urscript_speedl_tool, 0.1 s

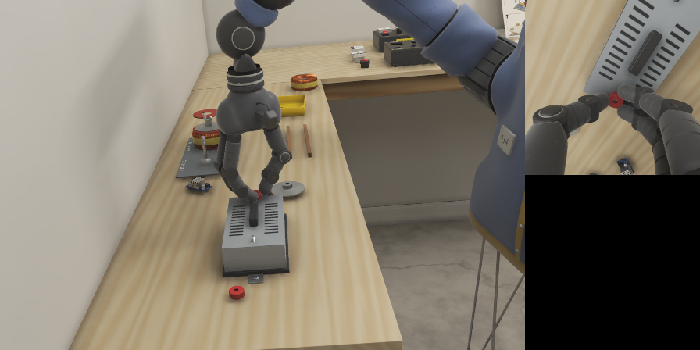R -48 419 911, 0 100 0, -91 0 -42, 10, tips 0 -16 177, 15 16 178, -15 18 178. Camera 494, -4 40 92, 100 9 0

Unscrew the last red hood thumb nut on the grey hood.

speedl(in_tool([-0.010, 0.000, 0.002, 0.00, 0.00, -1.14]), a=5)
rq_move(255)
set_thumb([0.000, -0.019, 0.015])
set_index([0.000, 0.000, 0.000])
set_middle([0.000, 0.020, 0.010])
